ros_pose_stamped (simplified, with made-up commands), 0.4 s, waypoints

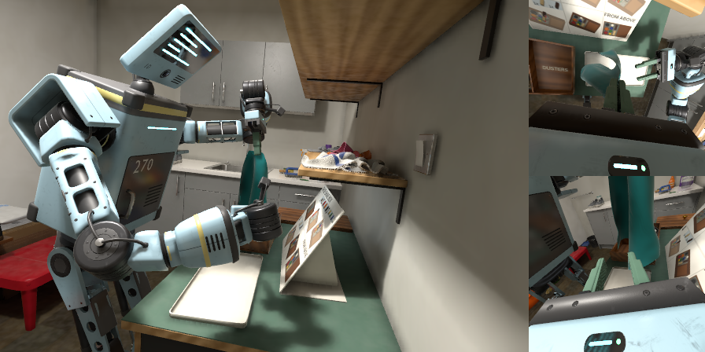R 431 -65 1031, -42 89 -17, 90 43 2, 39. L 427 71 1193, 19 -24 -95, -4 -97 24, 2. Base. Camera 613 -847 1259, -17 97 -15, 98 18 9
right_pose: {position: {x: 0.4314, y: -0.0651, z: 1.0314}, orientation: {x: -0.404, y: -0.650, z: -0.349, w: 0.541}}
right_gripper: {position: 0.0391}
left_pose: {position: {x: 0.4265, y: 0.0706, z: 1.1931}, orientation: {x: 0.988, y: -0.010, z: 0.100, w: 0.121}}
left_gripper: {position: 0.0023}
base: {forward: 0.0000, left: 0.0000, turn_left: 0.000}

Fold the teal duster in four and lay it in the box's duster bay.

right_pose: {position: {x: 0.4313, y: -0.0651, z: 1.0314}, orientation: {x: -0.404, y: -0.650, z: -0.349, w: 0.541}}
left_pose: {position: {x: 0.4264, y: 0.0706, z: 1.1931}, orientation: {x: 0.988, y: -0.010, z: 0.100, w: 0.121}}
left_gripper: {position: 0.0008}
base: {forward: 0.0001, left: -0.0002, turn_left: 0.000}
